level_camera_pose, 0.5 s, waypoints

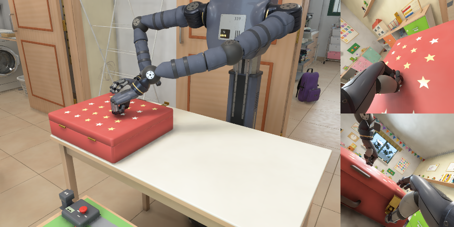R -241 448 1283, -45 65 -61, -39 -76 -52, 90, tips 15 -7 124, 21 98 126, 4 98 126, -13 98 121, -28 99 105. L -209 446 1029, -17 99 -2, 97 17 19, 0, tips 34 -66 100, 20 -42 63, 6 -40 64, -10 -38 59, -22 -37 55. Base. Camera 533, 0 38 92, 100 0 0
R440612571455565439461424448090t500500500i500500500m500500500r500500500l500500500 L448612507483599498597517519000t500500500i500500500m500500500r500500500l500500500 B500500500

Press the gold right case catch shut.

R441610572454564439461423449076t500514501l500501500 L448615507485599497597516519000t500505505m500501500r500500501l500500501
